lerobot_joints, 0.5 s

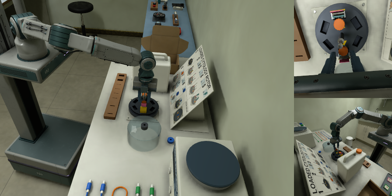R joints 34 76 61 65 116 -72 -77, 711 -82 109, -1 0 -100, 99 16 -1, 33. Torso joints 582. Base. Camera 902 -927 857, -16 75 -65, 97 25 6
{"j1.pos": 33.9, "j2.pos": 75.9, "j3.pos": 61.3, "j4.pos": 64.7, "j5.pos": 116.1, "j6.pos": -72.0, "j7.pos": -76.5, "grip.pos": 30, "t1.pos": 582.2, "forward.pos": 0.0, "left.pos": 0.0, "turn_left.pos": 0.0}

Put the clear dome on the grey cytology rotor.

{"j1.pos": 38.5, "j2.pos": 68.7, "j3.pos": 54.3, "j4.pos": 71.9, "j5.pos": 116.4, "j6.pos": -60.9, "j7.pos": -26.7, "grip.pos": 47, "t1.pos": 582.2, "forward.pos": 0.0, "left.pos": 0.0, "turn_left.pos": 0.0}
